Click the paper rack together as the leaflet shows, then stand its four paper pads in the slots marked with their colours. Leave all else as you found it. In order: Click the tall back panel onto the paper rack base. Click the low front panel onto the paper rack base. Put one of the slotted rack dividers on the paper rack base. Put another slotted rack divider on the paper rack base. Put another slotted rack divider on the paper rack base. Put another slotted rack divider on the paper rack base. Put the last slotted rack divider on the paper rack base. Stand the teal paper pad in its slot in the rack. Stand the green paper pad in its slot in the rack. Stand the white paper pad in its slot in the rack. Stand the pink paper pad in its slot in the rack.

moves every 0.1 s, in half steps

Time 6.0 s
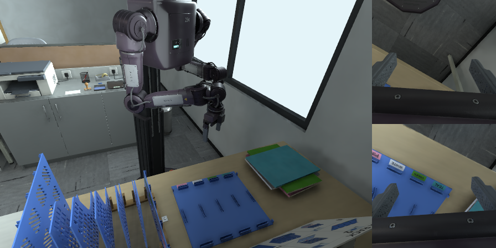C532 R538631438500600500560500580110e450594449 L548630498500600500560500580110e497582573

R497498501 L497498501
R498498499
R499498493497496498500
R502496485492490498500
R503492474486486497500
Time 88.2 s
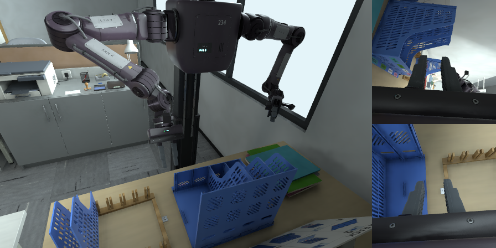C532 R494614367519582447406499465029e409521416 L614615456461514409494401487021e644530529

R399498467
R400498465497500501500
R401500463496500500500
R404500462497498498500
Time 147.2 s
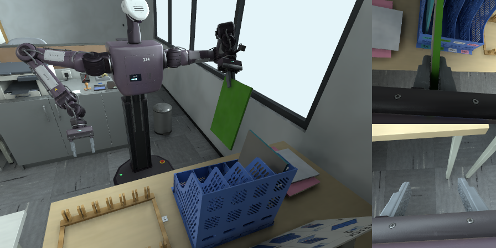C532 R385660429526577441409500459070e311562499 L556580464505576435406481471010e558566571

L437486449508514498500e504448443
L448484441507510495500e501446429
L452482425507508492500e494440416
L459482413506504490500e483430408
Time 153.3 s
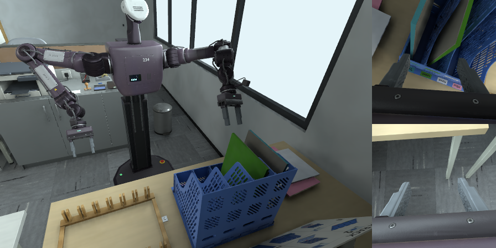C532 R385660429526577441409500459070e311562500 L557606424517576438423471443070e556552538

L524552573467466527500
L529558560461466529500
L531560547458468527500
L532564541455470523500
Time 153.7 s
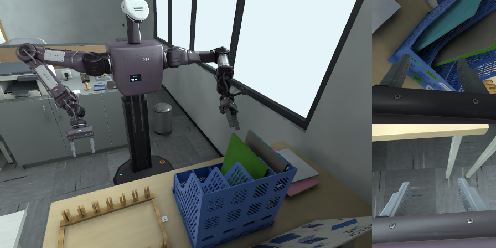C532 R385660429526577441409500459070e311562500 L563618435520562424445443439070e560566562

L537564537453470522500
L538564535453470522500
L541566534453470522500
L541566534453470519500e503530483
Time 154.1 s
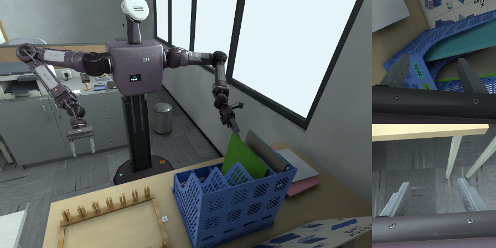C532 R385660429526577441409500459070e311562500 L573634444533535412474414456070e558574573

L541564534451470518500e505534462
L540562536451468518500
L537562537454468518500
L532558534457472515500
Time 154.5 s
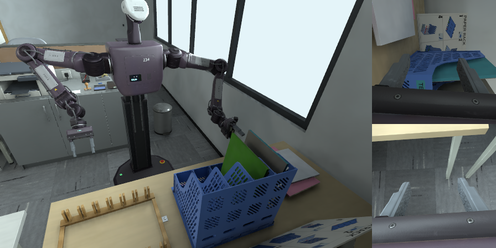C532 R385660429526577441409500459070e311562500 L581647451548513413492402481070e558584563

L527558526464476512500
L520560509476484507500
L514564492487492502500
L512556484
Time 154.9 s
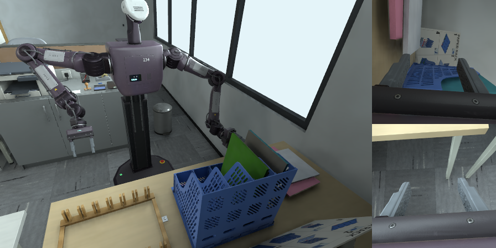C532 R385660429526577441409500459070e311562500 L586662453558500419500400500070e554599552

L506544485500500500500
L502524492e490514476
Le498502487
hold
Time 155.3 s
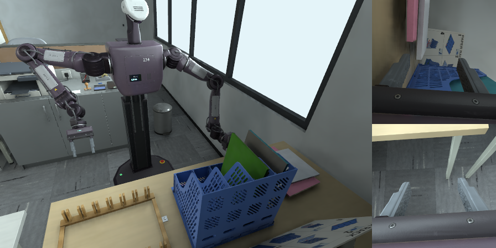C532 R385660429526577441409500459070e311562500 L587667452558500419500400500070e552604547

hold
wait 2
L500498500
L499498497
hold
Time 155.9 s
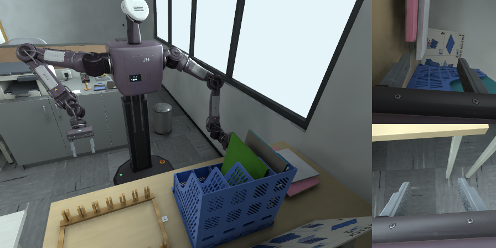C532 R385660429526577441409500459070e311562500 L587667451558500419500400500070e552604547

hold
hold
L505500491
L513502480
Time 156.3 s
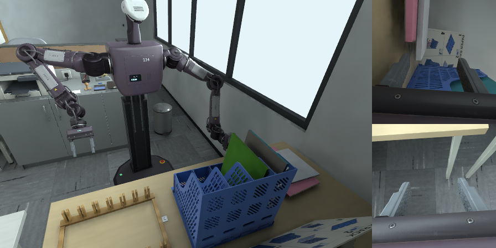C532 R385660429526577441409500459070e311562500 L588667450558500419500400500070e552604547

L521502471
L524500465
L528498463
L528498463
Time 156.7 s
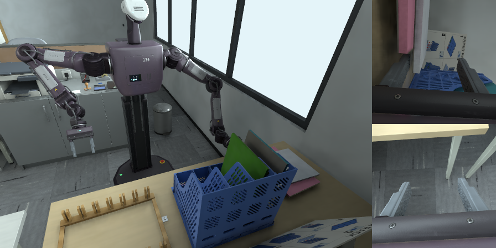C532 R385660429526577441409500459070e311562500 L594667441558500419500400500070e550606542

L524498465
L520498472
L511498485
hold
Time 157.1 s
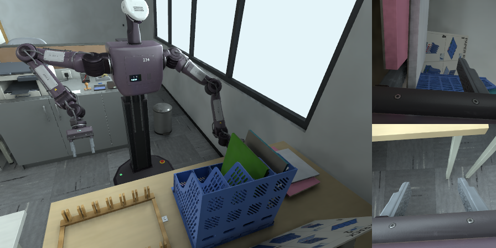C532 R385660429526577441409500459070e311562500 L597667436558500419500400500070e548608538

hold
L501498503500500500460
L501498503500500500460
L499498502500500500460
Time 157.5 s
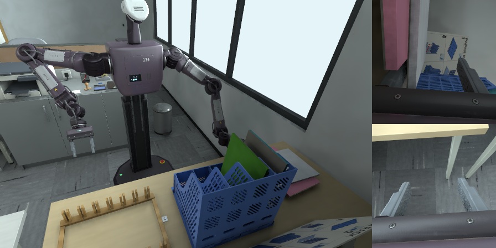C532 R385660429526577441409500459070e311562500 L597667436558500419500400500070e548608538

hold
hold
L499498502500500500460
L499496502500500500460
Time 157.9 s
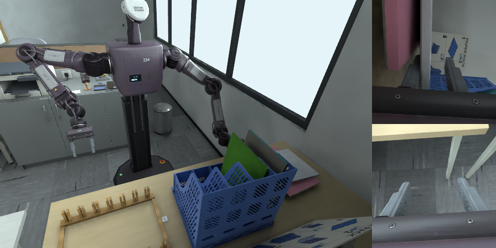C532 R385660429526577441409500459070e311562500 L597667436558500419500400500032e548607538

L499496502498500499468
hold
hold
L499490502
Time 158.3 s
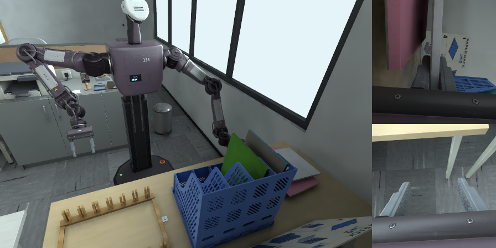C532 R385660429526577441409500459070e311562500 L597668436558501419501400500011e548607538

L499474502499500497500
L499456502e515472506
L501446503e518466508
L499450502
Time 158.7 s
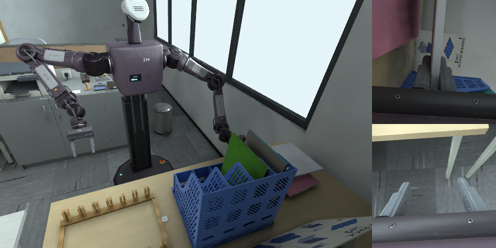C532 R385660429526577441409500459070e311562500 L597660436558502419502400499010e552601541

L499468502
hold
L499494502
L500494500497500494500
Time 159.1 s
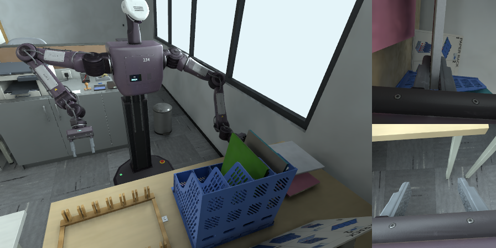C532 R385660429526577441409500459070e311562500 L597657436558502419502400499010e553599543

L499494502498500492500
hold
hold
L499494502498500495500
hold
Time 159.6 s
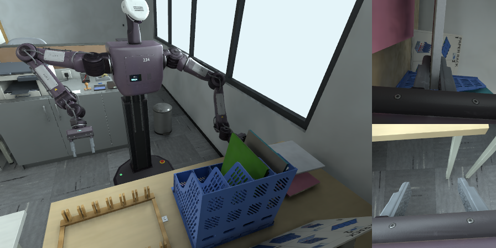C532 R385660429526577441409500459070e311562500 L597657436558501419501400500010e553600542

L497484505499498497500
L492466514502494505500
L487440523501488514500
L481418530503484523500
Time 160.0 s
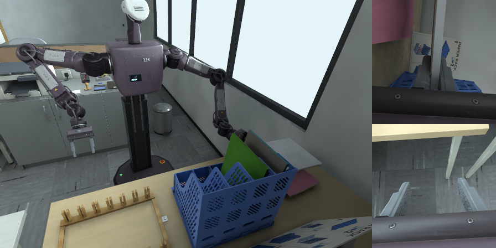C532 R386660429526577441409500459070e311562500 L597653438561505421507400498010e556593548

L475406536503484527500
L471400536501484531500
L470408534501486531500
L471416532499488527500
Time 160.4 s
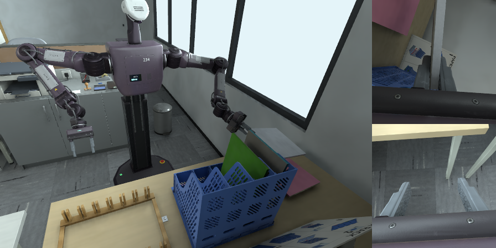C532 R385660429526577441409500459070e311562500 L591634446568525431533406498010e559580566

L472424530499490527500
L470428529499492527500
L467428530497492526500
L463428530496490528500
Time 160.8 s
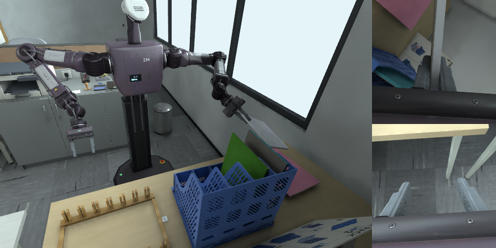C532 R385660429526577441409500459070e311562500 L584619453565543437556417501010e558574575

L457424531496490532500e505476491
L449420533496490537500
L440418533493492537500
L432418528491494541500
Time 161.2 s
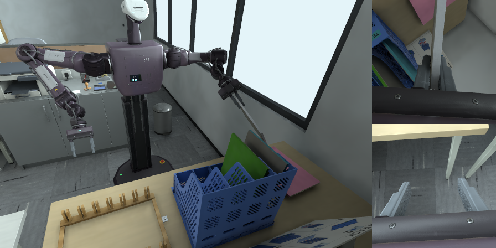C532 R385660429526577441409500459070e311562500 L573601461553561441580440510010e558569572

L427418516488496542500
L421418506486498542500e501472482
L418420491483500539500e499462486
L416422478482498536500e500458479
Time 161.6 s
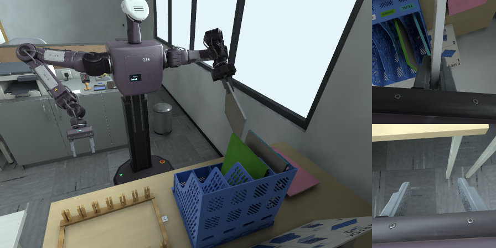C532 R385660429526577441409500459070e311562499 L556584463531570436595472516010e558563570

L416428462478498531500e499462472
L419434448475498525500e498460471
L429440430470496517500e500468463
L440448418467496509500e501478453
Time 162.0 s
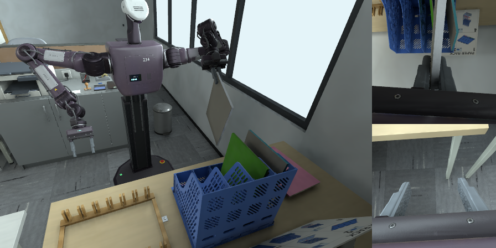C532 R385660429526577441409500459070e311562499 L540570451520562424598496521010e558555563

L451464406464498503500
L464476397463498497500
L473488396464498494500
L478498396467498493500
